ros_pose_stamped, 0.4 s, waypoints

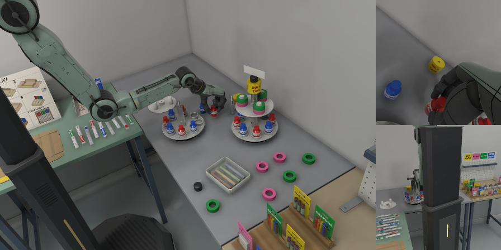R 650 -155 70, 0 0 -100, 97 -23 0, 23, tips 19 33 148, 31 75 150, 8 76 150, -13 48 73. Base. Camera -124 -989 893, 46 63 -62, 73 -67 -14
pose: {position: {x: 0.6503, y: -0.1550, z: 0.0704}, orientation: {x: 0.784, y: 0.620, z: 0.001, w: 0.002}}
gripper: {position: 0.0234}
thumb: {thumb_x: 0.0189, thumb_y: 0.0332, thumb_z: 0.1483}
index: {index_x: 0.0314, index_y: 0.0753, index_z: 0.1503}
middle: {middle_x: 0.0080, middle_y: 0.0763, middle_z: 0.1499}
ring: {ring_x: -0.0133, ring_y: 0.0485, ring_z: 0.0731}
base: {forward: 0.0000, left: 0.0000, turn_left: 0.000}

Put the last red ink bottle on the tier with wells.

pose: {position: {x: 0.5832, y: -0.1445, z: 0.1015}, orientation: {x: 0.782, y: 0.623, z: 0.002, w: -0.002}}
gripper: {position: 0.0083}
thumb: {thumb_x: 0.0218, thumb_y: 0.0532, thumb_z: 0.1424}
index: {index_x: 0.0294, index_y: 0.0643, index_z: 0.1463}
middle: {middle_x: 0.0081, middle_y: 0.0661, middle_z: 0.1459}
ring: {ring_x: -0.0133, ring_y: 0.0504, ring_z: 0.0680}
